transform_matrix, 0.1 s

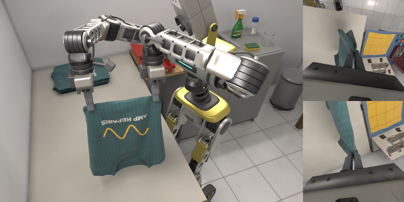R 541 -16 1215, 11 20 -97, 47 86 23, 7. L 353 87 1214, 11 20 -97, 47 86 22, 7. Base. Camera 750 537 1748, -47 -56 -68, -76 65 -1
right matrix: -0.879 0.465 0.106 0.541 0.477 0.856 0.199 -0.016 0.002 0.226 -0.974 1.215; gripper: 0.007
left matrix: -0.877 0.468 0.107 0.353 0.480 0.855 0.196 0.087 0.000 0.224 -0.975 1.214; gripper: 0.007
base: 0.000 0.000 0.000

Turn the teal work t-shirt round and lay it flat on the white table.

right matrix: -0.879 0.463 0.117 0.540 0.477 0.853 0.212 -0.017 -0.002 0.242 -0.970 1.233; gripper: 0.008
left matrix: -0.878 0.465 0.115 0.352 0.479 0.851 0.213 0.086 0.001 0.243 -0.970 1.233; gripper: 0.008
